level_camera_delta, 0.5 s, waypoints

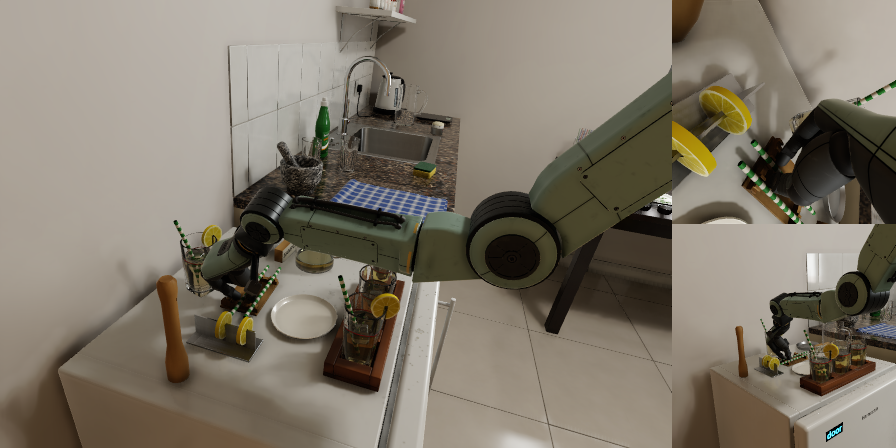R -147 501 644, 23 90 38, -96 14 26, 3, tips 19 40 148, 21 72 150, 7 52 89, -13 48 80. Camera 527, 4 45 89, 100 -9 0

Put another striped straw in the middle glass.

R500501500500500500497t500504500i500496500m500500500r500500499
